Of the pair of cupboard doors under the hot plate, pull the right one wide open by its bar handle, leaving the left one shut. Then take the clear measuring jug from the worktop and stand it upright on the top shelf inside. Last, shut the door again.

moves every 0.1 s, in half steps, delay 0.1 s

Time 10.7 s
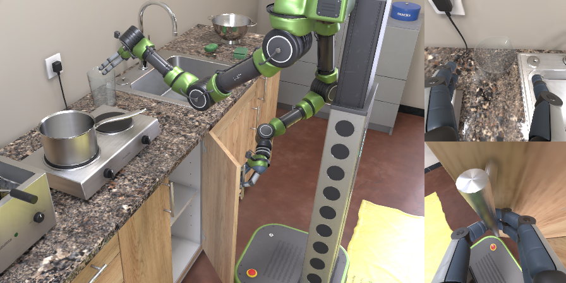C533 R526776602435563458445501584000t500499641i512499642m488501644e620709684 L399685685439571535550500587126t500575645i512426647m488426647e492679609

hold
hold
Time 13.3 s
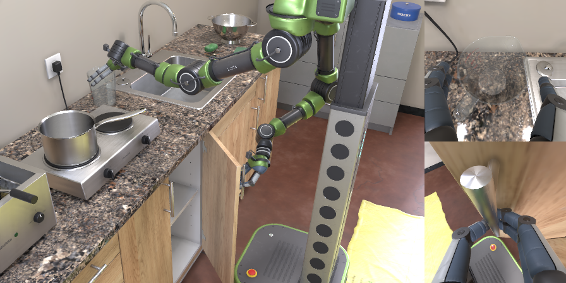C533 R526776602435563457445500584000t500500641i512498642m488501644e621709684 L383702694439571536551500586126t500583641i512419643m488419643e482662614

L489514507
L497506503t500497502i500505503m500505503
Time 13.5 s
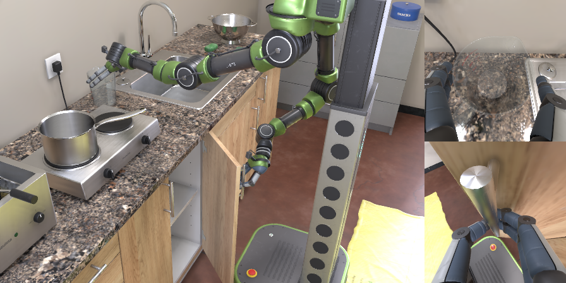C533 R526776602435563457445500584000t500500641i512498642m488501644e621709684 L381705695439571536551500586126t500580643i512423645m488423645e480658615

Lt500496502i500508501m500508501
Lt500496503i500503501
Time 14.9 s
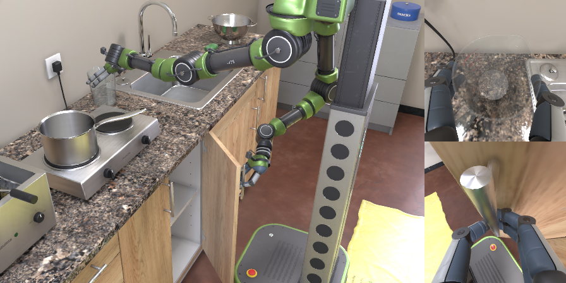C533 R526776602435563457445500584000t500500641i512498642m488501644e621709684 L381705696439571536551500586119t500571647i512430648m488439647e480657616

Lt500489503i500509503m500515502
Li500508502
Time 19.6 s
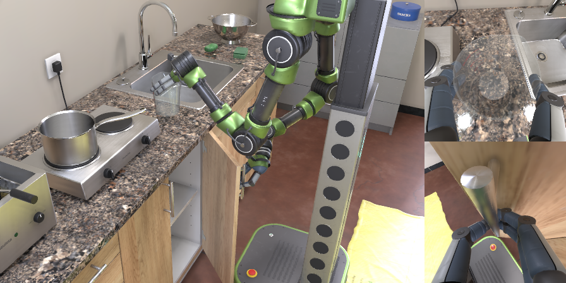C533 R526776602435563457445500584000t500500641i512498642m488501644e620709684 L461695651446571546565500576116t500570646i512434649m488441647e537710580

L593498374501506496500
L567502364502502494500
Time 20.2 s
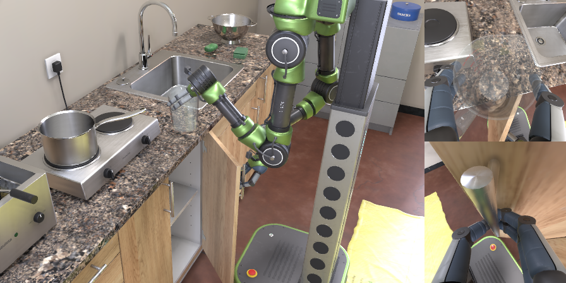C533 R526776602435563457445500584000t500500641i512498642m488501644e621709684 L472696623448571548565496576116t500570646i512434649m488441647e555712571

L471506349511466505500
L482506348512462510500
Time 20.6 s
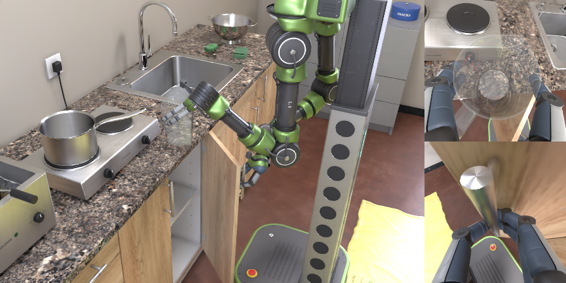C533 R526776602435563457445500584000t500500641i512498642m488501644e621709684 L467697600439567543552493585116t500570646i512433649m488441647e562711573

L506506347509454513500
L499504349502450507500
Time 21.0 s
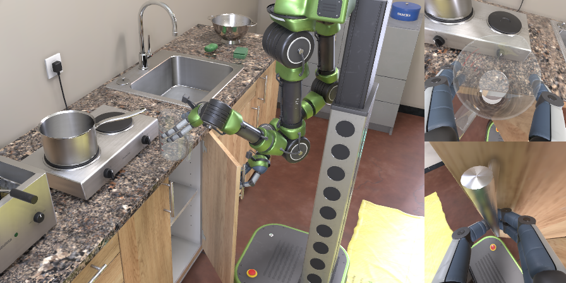C533 R526776602435563457445500584000t500500641i512498642m488501644e620709684 L467698577427561530531491595116t500570646i512433649m488441647e566711579

L496504358493448489500
L519522370493450487500
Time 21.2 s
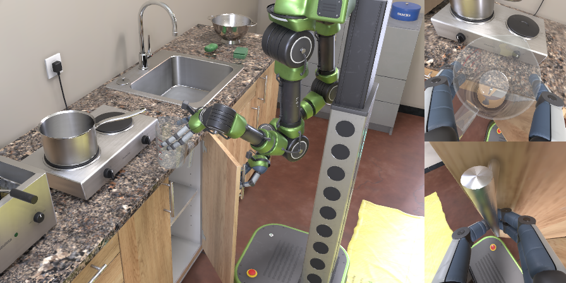C533 R526776602435563457445500584000t500500641i512498642m488501644e620709684 L466698565424563519518492598116t500570646i512433649m488441647e563711579

L544548386491456487500
L558582415489468488500
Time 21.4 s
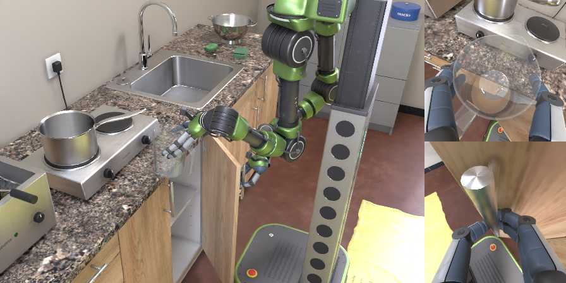C533 R526776602435563457445500584000t500500641i512498642m488501644e621709684 L467701553425566506502494600116t500570646i512433649m488441647e563711580

L560610447489482488500
L553632477490498491500
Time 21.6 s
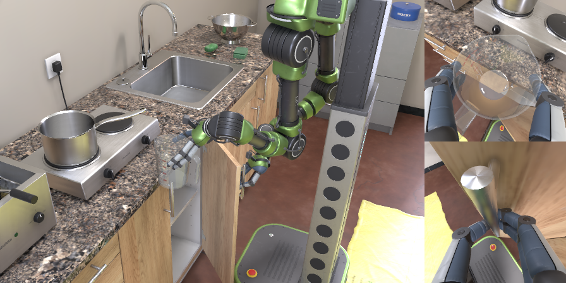C533 R526776602435563457445500584000t500500641i512498642m488501644e621709684 L471706548426568500496496600116t500570646i512433649m488441647e567710585

L545644497492508491500
L538648514495518494500
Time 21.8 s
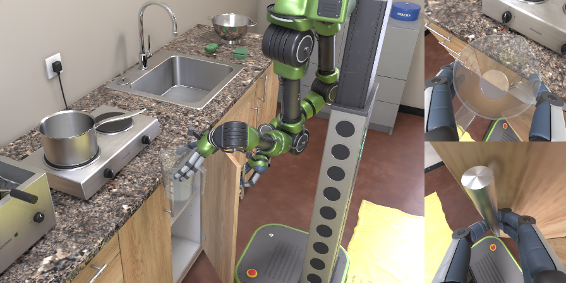C533 R526776602435563457445500584000t500500641i512498642m488501644e620709684 L474716546428570498496498600116t500570646i512433649m488441647e570708590

L534648525497524497500
L531646537498528499500
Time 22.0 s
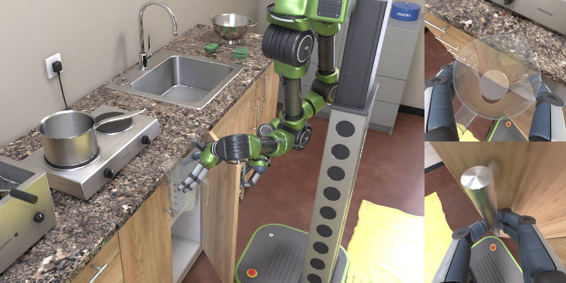C533 R526776602435563457445500584000t500500641i512498642m488501644e620709684 L477728547429571500500500600116t500570646i512433649m488441647e572707593

L528646544498532499500
R509502505 L526644550500534500500
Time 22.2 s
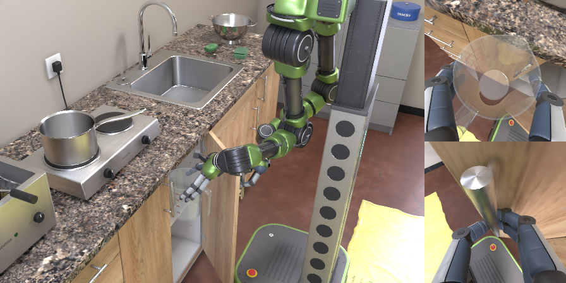C533 R526776602435563457445500584000t500500641i512498642m488501644e620709684 L480742550429571507510500600116t500570646i512433649m488441647e573707595

L526642558500536500500
L524638564501538498500
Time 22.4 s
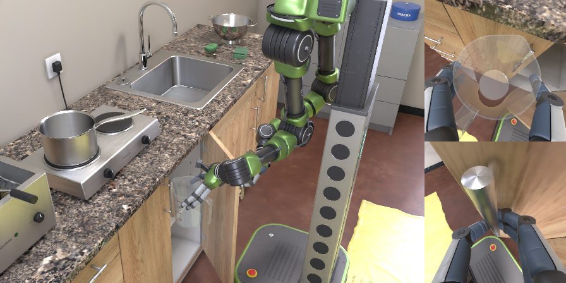C533 R526776602435563457445500584000t500500641i512498642m488501644e620709684 L481750553430570512517500599116t500570646i512433649m488441647e573707594

L524634570501538498500
L522630578501538498500
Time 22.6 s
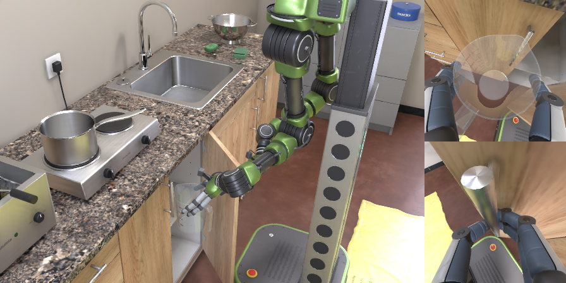C533 R526776602435563457445500584000t500500641i512498642m488501644e621709684 L483764559432571520529500596116t500570646i512433649m488441647e573707593

L520628584500538500500
L514622590500538500500
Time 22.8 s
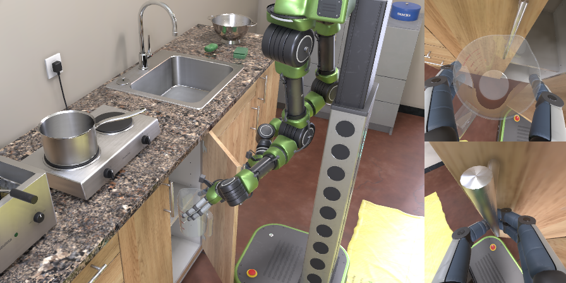C533 R526776602435563457445500584000t500500641i512498642m488501644e621709684 L484771564434571525536500593116t500570646i512433649m488441647e574707591

L511616600503536499500
L503602612503534499500
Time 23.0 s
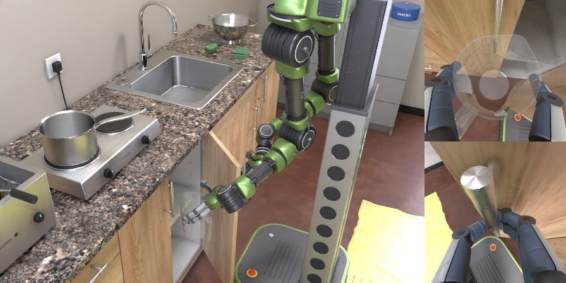C533 R526776602435563457445500584000t500500641i512498642m488501644e621709684 L485781571437570532545500589116t500570646i512433649m488441647e574708587

L494590620503530499500
L485568631500524500500
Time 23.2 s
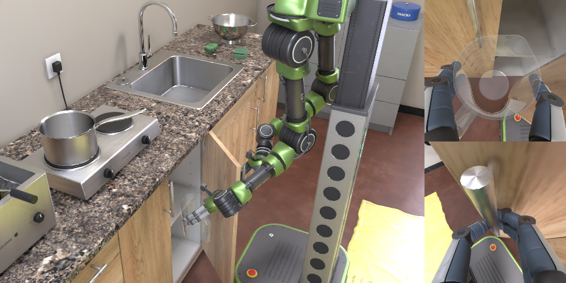C533 R526776602435563457445500584000t500500641i512498642m488501644e621709684 L485789579440570538553499585116t500570646i512433649m488441647e573709583

L472548638500516500500
L459524638
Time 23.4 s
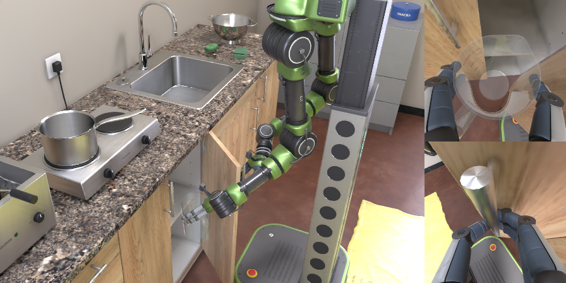C533 R526776602435563457445500584000t500500641i512498642m488501644e621709684 L484795589443570542558499581116t500570646i512433649m488441647e573709578

L447508632499502502500
L439496611499498502500
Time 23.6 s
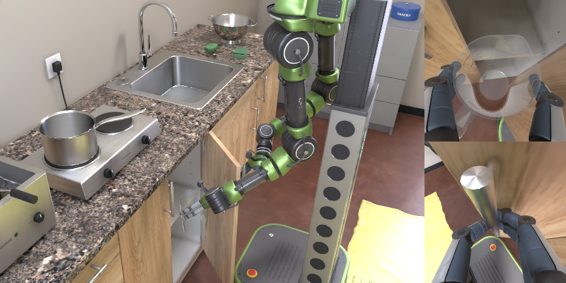C533 R526776602435563457445500584000t500500641i512498642m488501644e621709684 L481797600444571543560499580116t500570646i512434649m488441647e572710573

L439492588502496501500
L453490557502496501500
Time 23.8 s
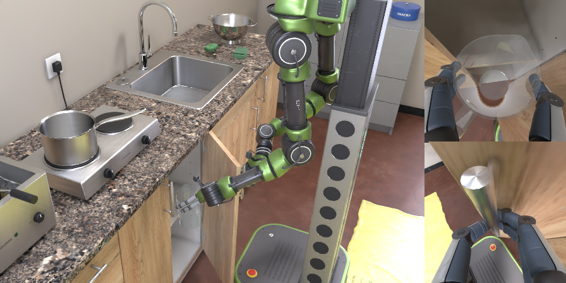C533 R526776602435563457445500584000t500500641i512498642m488501644e621709684 L477797608443571542560500580116t500570646i512434649m488441647e569711571

hold
hold
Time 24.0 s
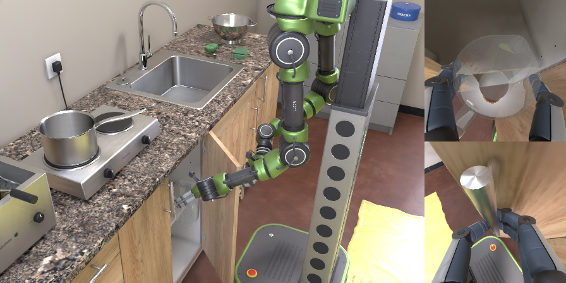C533 R526776602435563457445500584000t500500641i512498642m488501644e621709684 L473797613443571542559500581116t500570646i512434649m488441647e566711570

hold
L499496502
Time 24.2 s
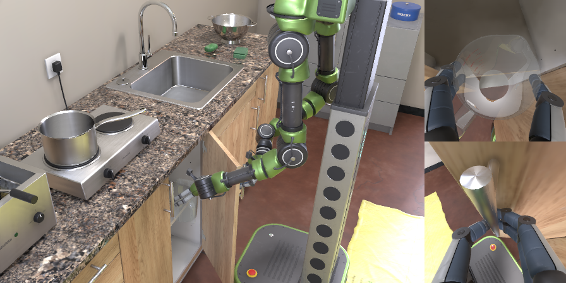C533 R526776602435563457445500584000t500500641i512498642m488501644e621709684 L472797613443571542559499581116t500570646i512434649m488441647e566711570

hold
hold
hold
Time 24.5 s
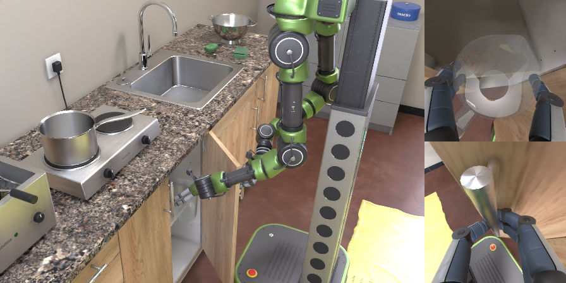C533 R526776602435563457445500584000t500500641i512498642m488501644e621709684 L472796613443570542559499581116t500570646i512434649m488441647e566711570

hold
L499498502
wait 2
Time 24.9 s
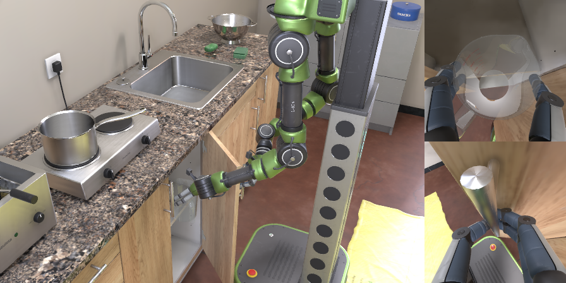C533 R526776602435563457445500584000t500500641i512498642m488501644e621709684 L471797613443570542559499581116t500570646i512434649m488441647e566711570

hold
hold
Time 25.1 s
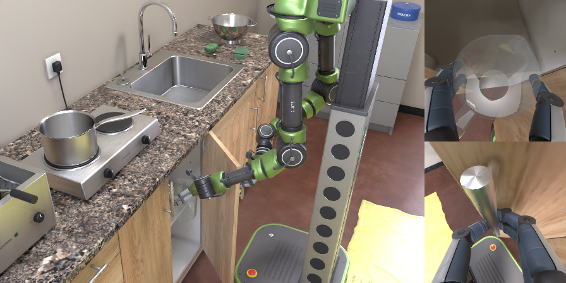C533 R526776602435563457445500584000t500500641i512498642m488501644e621709684 L471797614443570542559499581116t500570646i512434649m488441647e565711570

hold
L484496510502498501500
L466496521502494501500
L442494530504490501500
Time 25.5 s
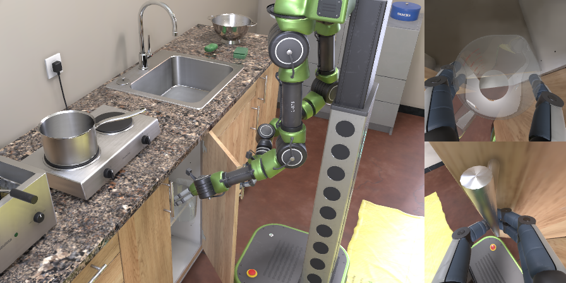C533 R526776602435563457445500584000t500500641i512498642m488501644e621709684 L470796614443570542558499581116t500570646i512434649m488441647e564711570

L429494534504486501500
L417494533505484504500
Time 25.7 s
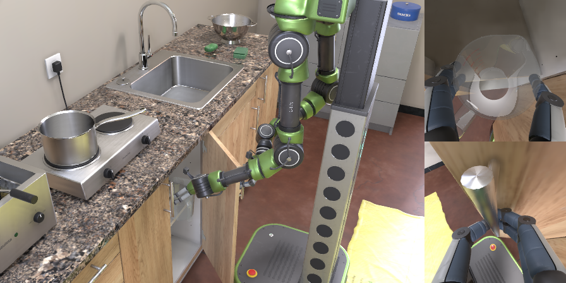C533 R526776602435563457445500584000t500500641i512498642m488501644e621709684 L466796616441570541556498583116t500570646i512434649m488441647e560712570

L411498529507480504500
L412500527505476506500
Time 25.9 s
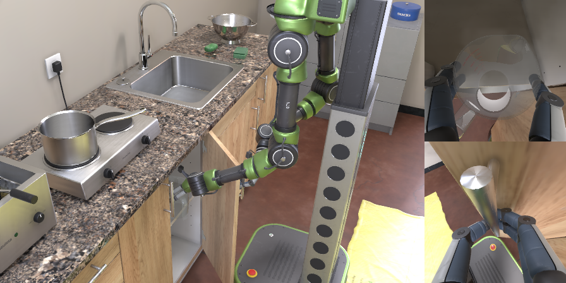C533 R526776602435563457445500584000t500500641i512498642m488501644e621709684 L458796619438568539551497586116t500570646i512434649m488441647e555712571

L416502528501474503500
L425504531497476501500
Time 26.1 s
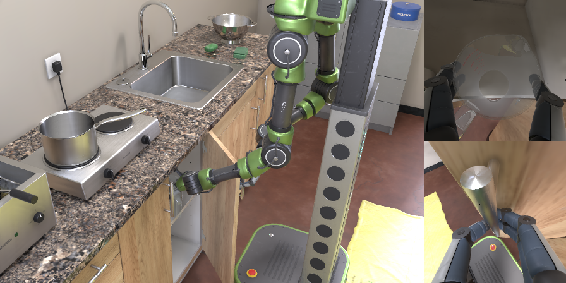C533 R526776602435563457445500584000t500500641i512498642m488501644e621709684 L451796621435567535545497589116t500570646i512434649m488441647e550712572

L439506534494478498500
L458514529493484496500
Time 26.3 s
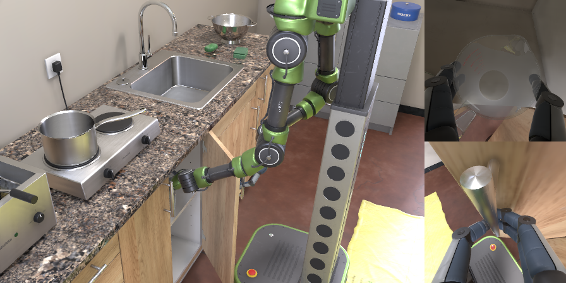C533 R526776602435563457445500584000t500500641i512498642m488501644e621709684 L446797623434568532541497591116t500570646i512434649m488441647e545711573

L473520521493490496500
L486520512495496496500
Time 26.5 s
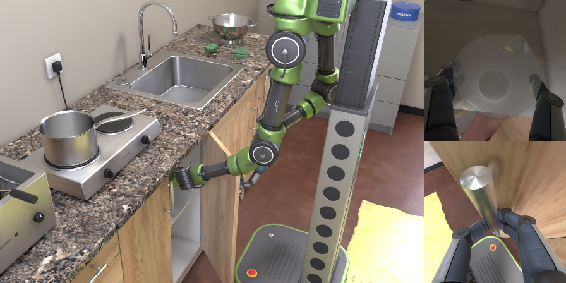C533 R526776602435563457445500584000t500500641i512498642m488501644e621709684 L443798625433569527537499593116t500570646i512434649m488441647e542711574

L494518506497498497500
L499512504
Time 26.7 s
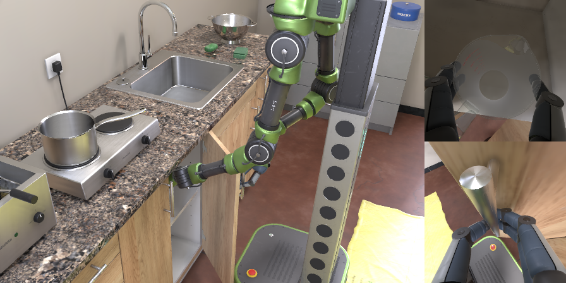C533 R526776602435563457445500584000t500500641i512498642m488501644e621709684 L441800626433570526536500593116t500570646i512434649m488441647e539711575

hold
hold
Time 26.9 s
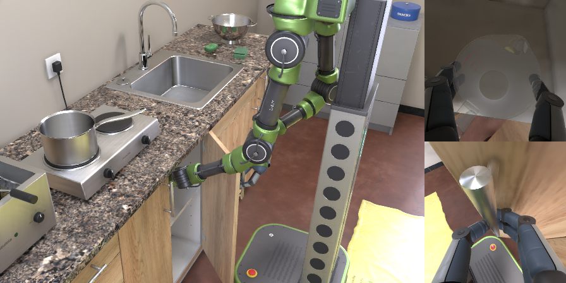C533 R526776602435563457445500584000t500500641i512498642m488501644e621709684 L441801626434571525536500593116t500570646i512434649m488441647e538711576

hold
hold
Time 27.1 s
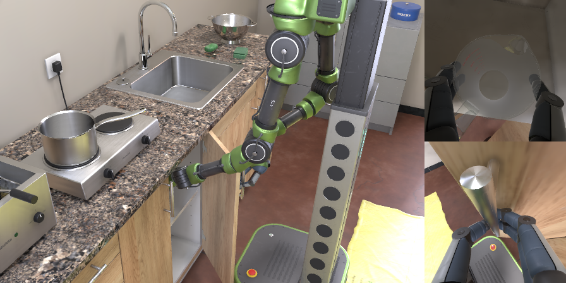C533 R526776602435563457445500584000t500500641i512498642m488501644e621709684 L441801626434571525535500593116t500571646i512433649m488441647e538711576

Lt500495501i500502500m500507501
Lt500499500i500500501m500500501
Lt500502500i500498500m500499500
Lt500503500i500498500m500498500
Lt500503499i500498499m500497500
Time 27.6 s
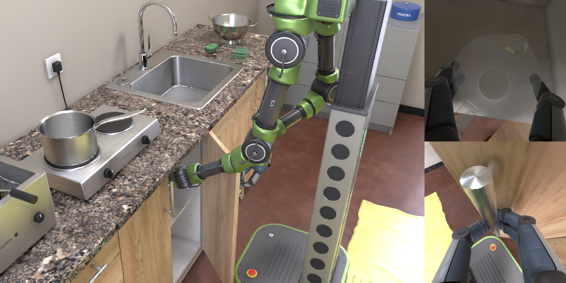C533 R526776602435563457445500584000t500500641i512498642m488501644e621709684 L441801626434571525535500593121t500573646i512430648m488439648e538711576

Lt500507497i500492496m500487499
Lt500513492i500484490m500480494
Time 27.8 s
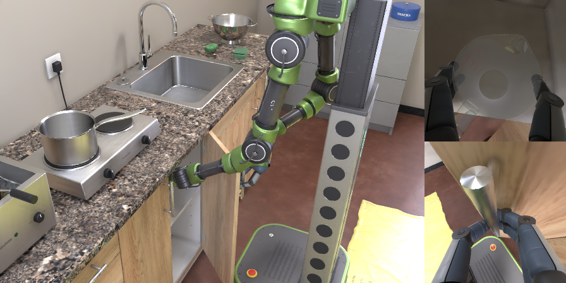C533 R526776602435563457445500584000t500500641i512498642m488501644e621709684 L441801626434571525535500593125t500575645i512429648m488436648e538711575

L502498501t500514492i500487493
Lt500506496i500494497
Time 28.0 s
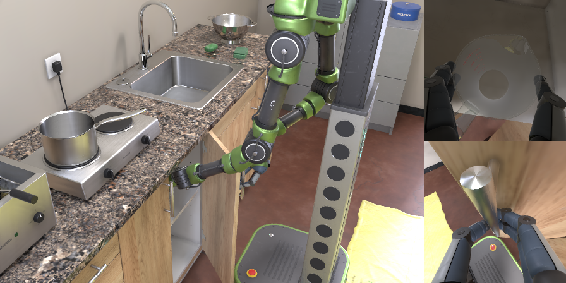C533 R526776602435563457445500584000t500500641i512498642m488501644e621709684 L441801626434571525536500593126t500586639i512418641m488421644e538711576

Lt500499501m500496498
L504494499499502502500
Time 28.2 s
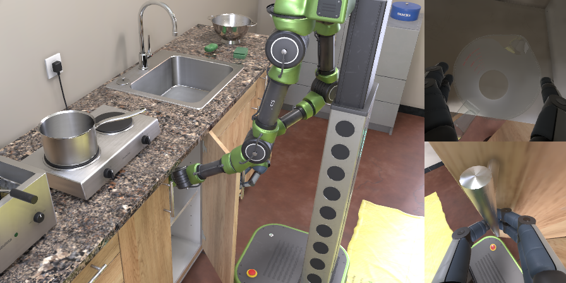C533 R526776602435563457445500584000t500500641i512498642m488501644e621709684 L441801626434571525536500593126t500587638i512416641m488419642e538711576

L511488497501504503500t500497502
L517484493503508505500
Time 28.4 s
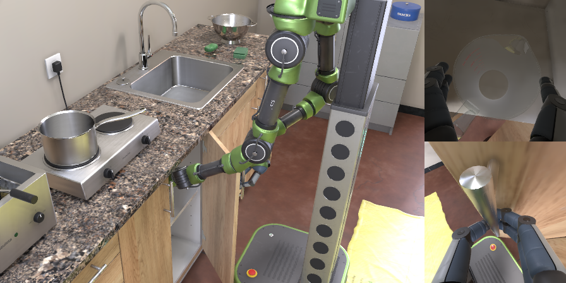C533 R526776602435563457445500584000t500500641i512498642m488501644e621709684 L441801626434571525536500593126t500585640i512417641m488418642e539711575

L523482488506510506500
L529480482508512509500
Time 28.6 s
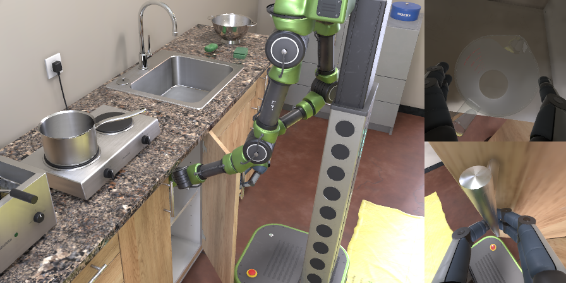C533 R526776602435563457445500584000t500500641i512498642m488501644e621709684 L443800626434570527538499593126t500584640i512417641m488418642e541711574

L539478476510514507500
L554470475510518507500
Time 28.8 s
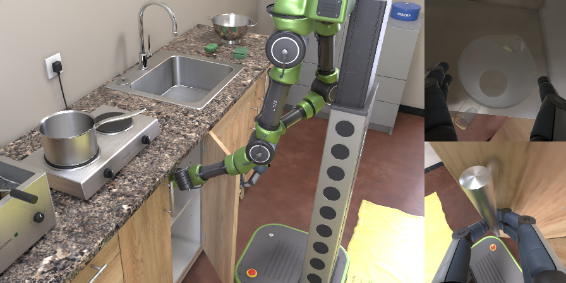C533 R526776602435563457445500584000t500500641i512498642m488501644e620709684 L444799625433568531541498591126t500584640i512417641m488418642e544711573

L572460478509522505500
L587450483504524501500
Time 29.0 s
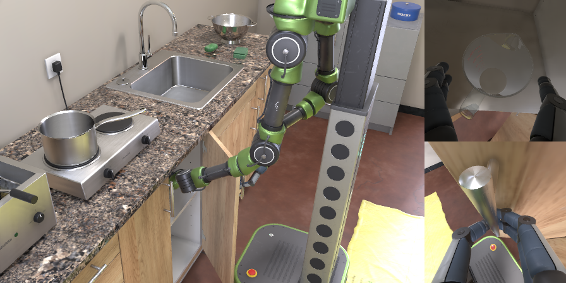C533 R526776602435563457445500584000t500500641i512498642m488501644e620709684 L450796622434565537546496589126t500584640i512417641m488418642e548712572

L597448484499524497500
L602456481494522494500
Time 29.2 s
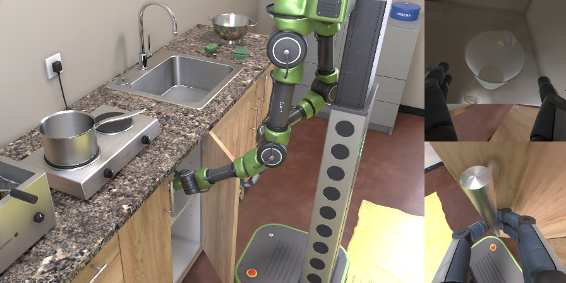C533 R526776602435563457445500584000t500500641i512498642m488501644e620709684 L455793621436565541551495586126t500584640i512417641m488418642e556712571

L606472474494518492500
L602490469495514490500
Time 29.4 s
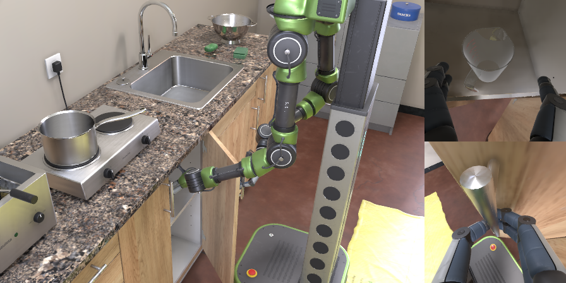C533 R526776602435563457445500584000t500500641i512498642m488501644e620709684 L462790620440567543555496583126t500584640i512417641m488418642e563711570

L593506464499512491500
L571510467500508494500
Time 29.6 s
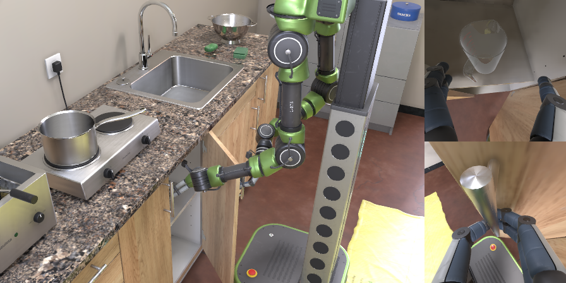C533 R526776602435563457445500584000t500500641i512498642m488501644e620709684 L470789617443569545558496581126t500584640i512417641m488418642e569711569

hold
L522504490
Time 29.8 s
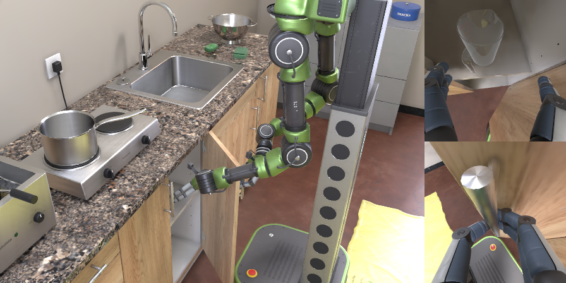C533 R526776602435563457445500584000t500500641i512498642m488501644e621709684 L477790614446570546560494580126t500584640i512417641m488418642e571710570

hold
hold
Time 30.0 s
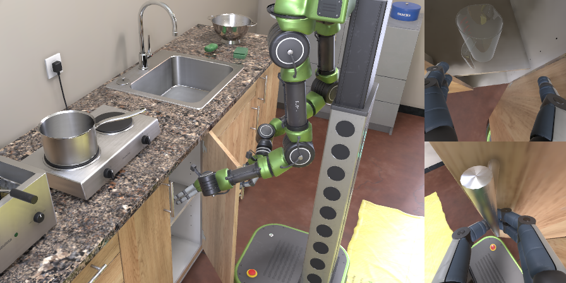C533 R526776602435563457445500584000t500500641i512498642m488501644e621709684 L477790614446570546560494579126t500584640i512417641m488418642e572710570

hold
R510502503
hold
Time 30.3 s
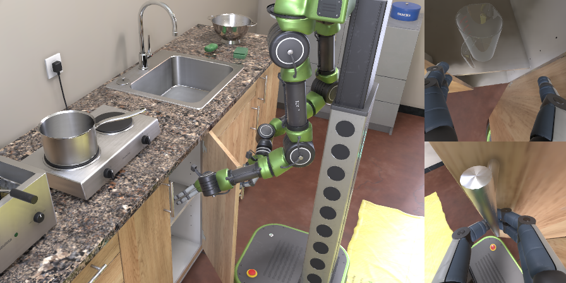C533 R526776602435563457445500584000t500500641i512498642m488501644e621709684 L477790613446570546560494579126t500584640i512417641m488418642e572710570

L512506489501502498500
L531516468501504496500
L545526434501506496500
